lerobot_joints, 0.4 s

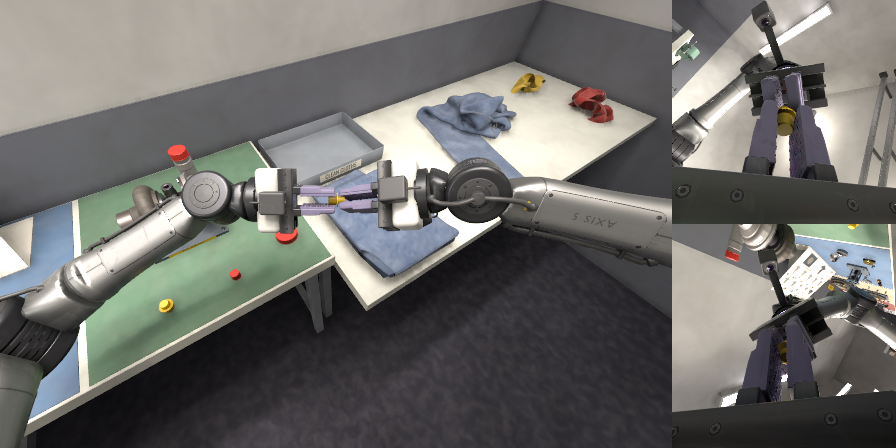R joints 101 43 -98 111 -56 20 -61, 523 -23 286, 21 91 -36, -87 0 -50, 9. L joints 67 38 -62 103 141 -35 69, 520 14 291, -1 -100 0, 64 0 77, 14. Torso joints 334. Base. Head 0 52. Camera 235 0 596, 62 0 -79, 0 -100 0
{"right_j1.pos": 101.2, "right_j2.pos": 42.9, "right_j3.pos": -98.3, "right_j4.pos": 110.8, "right_j5.pos": -55.8, "right_j6.pos": 20.2, "right_j7.pos": -61.4, "right_grip.pos": 10, "left_j1.pos": 67.5, "left_j2.pos": 37.7, "left_j3.pos": -62.4, "left_j4.pos": 103.3, "left_j5.pos": 140.6, "left_j6.pos": -34.9, "left_j7.pos": 69.2, "left_grip.pos": 15, "t1.pos": 333.6, "forward.pos": 0.0, "left.pos": 0.0, "turn_left.pos": 0.0, "pan.pos": 0.1, "tilt.pos": 52.0}

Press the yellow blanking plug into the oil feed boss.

{"right_j1.pos": 101.2, "right_j2.pos": 42.9, "right_j3.pos": -98.3, "right_j4.pos": 110.8, "right_j5.pos": -55.7, "right_j6.pos": 20.3, "right_j7.pos": -61.4, "right_grip.pos": 22, "left_j1.pos": 67.5, "left_j2.pos": 37.8, "left_j3.pos": -62.4, "left_j4.pos": 103.4, "left_j5.pos": 140.6, "left_j6.pos": -34.9, "left_j7.pos": 69.3, "left_grip.pos": 0, "t1.pos": 333.6, "forward.pos": -0.1, "left.pos": 0.0, "turn_left.pos": 0.0, "pan.pos": 0.2, "tilt.pos": 52.0}
